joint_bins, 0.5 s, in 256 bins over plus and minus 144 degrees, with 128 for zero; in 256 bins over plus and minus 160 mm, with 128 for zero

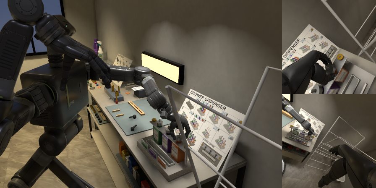R joints 110 67 -40 102 -75 115 -162, 322 -344 548, 0 0 -100, 89 45 0, 96, tips 15 -12 123, 21 106 124, 4 106 125, -13 107 122, -28 104 102. L joints 85 15 -91 84 46 -83 86, 574 29 165, 0 1 -100, -97 -25 -1, 28, tips 16 -27 124, 23 -69 125, 6 -69 125, -10 -40 62, -21 -40 56. Torso joints 302. Base. Camera 596 -845 736, -21 90 -37, 98 22 -2

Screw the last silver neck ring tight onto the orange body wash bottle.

128 128 128 128 128 128 128 255 128 128 128 128 128 128 128 128 128 128 128 128 128 128 128 129 136 127 127 148 155 78 34 126 138 134 129 122 130 128 124 130 128 127 125 127 127 126 128 128 128 128
